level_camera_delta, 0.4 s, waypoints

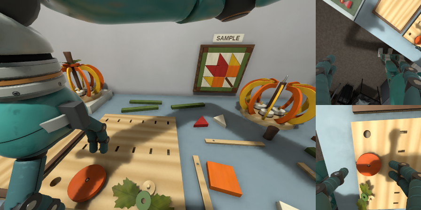R -131 186 105, 0 100 0, 8 0 100, 82, tips 0 -50 146, 12 49 147, -12 49 147. L -417 -82 -76, 0 100 0, 90 0 43, 126, tips 0 75 145, 12 -74 147, -12 -74 147. Base. Head -25 29. Camera 235, 0 48 88, 100 0 0

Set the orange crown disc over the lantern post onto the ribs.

R500521500500500500490t500505500i500495500m500495500 L500500500 B500500500
